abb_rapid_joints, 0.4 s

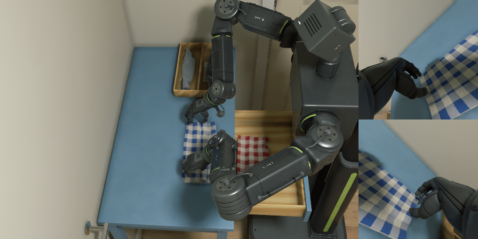R joints 99 31 -128 124 -144 67 -67, 457 -89 842, 1 0 -100, 100 1 1, 33, tips 13 17 104, 17 63 105, 3 64 105, -11 61 102, -23 63 92. L joints 95 40 -124 128 32 -72 110, 447 127 841, 1 0 -100, -100 -6 -1, 31, tips 13 -19 104, 17 -61 105, 3 -64 105, -11 -61 102, -23 -63 92. Torso joints 691. Base. Camera 336 890 2154, 12 -60 -79, -99 -9 -8
T_ROB_R: MoveAbsJ [99.2,31.0,-127.9,124.0,-144.4,67.3,-67.0], vmax, fine, tool0;
T_ROB_R: g_MoveTo 33.5;
T_ROB_R: Set_thumb [12.6,17.2,104.2];
T_ROB_R: Set_index [17.4,62.6,104.8];
T_ROB_R: Set_middle [3.4,64.0,104.9];
T_ROB_R: Set_ring [-10.7,61.2,102.4];
T_ROB_R: Set_little [-23.2,63.1,92.0];
T_ROB_L: MoveAbsJ [94.6,40.4,-124.1,128.0,32.3,-71.8,110.0], vmax, fine, tool0;
T_ROB_L: g_MoveTo 31.5;
T_ROB_L: Set_thumb [12.7,-18.5,104.2];
T_ROB_L: Set_index [17.4,-61.4,105.5];
T_ROB_L: Set_middle [3.2,-63.9,105.5];
T_ROB_L: Set_ring [-10.6,-61.2,102.3];
T_ROB_L: Set_little [-23.3,-62.6,91.6];
Set_torso [691.1];
Set_base [0.0,0.0,0.0];

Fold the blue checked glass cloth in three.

T_ROB_R: MoveAbsJ [97.9,30.4,-128.3,120.7,-140.9,63.3,-70.2], vmax, fine, tool0;
T_ROB_R: g_MoveTo 21.8;
T_ROB_R: Set_thumb [12.7,22.9,104.3];
T_ROB_R: Set_index [17.4,56.2,105.1];
T_ROB_R: Set_middle [3.4,55.9,105.2];
T_ROB_R: Set_ring [-10.7,55.6,102.4];
T_ROB_R: Set_little [-23.2,57.8,92.0];
T_ROB_L: MoveAbsJ [93.3,40.0,-124.3,124.7,35.8,-68.0,106.7], vmax, fine, tool0;
T_ROB_L: g_MoveTo 22.2;
T_ROB_L: Set_thumb [12.7,-22.3,104.3];
T_ROB_L: Set_index [17.4,-55.2,105.4];
T_ROB_L: Set_middle [3.2,-57.4,105.5];
T_ROB_L: Set_ring [-10.6,-56.2,102.4];
T_ROB_L: Set_little [-23.4,-57.5,91.6];
Set_base [0.2,0.0,0.0];
